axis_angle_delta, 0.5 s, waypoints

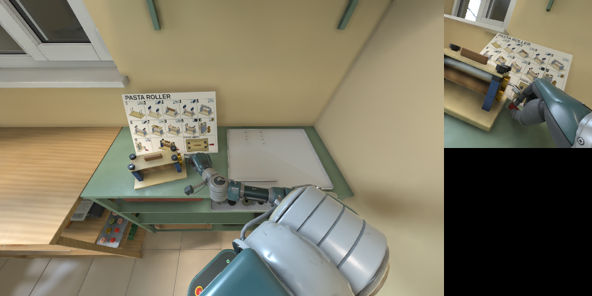R 502 -188 41, 65 11 -75, 74 -34 59, 0, tips 15 36 124, 16 58 126, 7 43 74, -10 40 66, -21 39 60. Base. Head -39 50. Camera 111 -52 619, 50 -40 -77, -63 -78 0

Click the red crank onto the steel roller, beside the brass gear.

position: 0.3 -1.0 0.3; rotation: 0.71 0.50 -0.50 16.7; gripper: 1.5; thumb: 0.0 -1.1 0.0; index: -0.1 1.0 0.0; middle: -0.1 0.0 0.0; ring: 0.0 0.0 0.0; little: 0.1 0.0 -0.1
base: 0.0 0.0 0.0
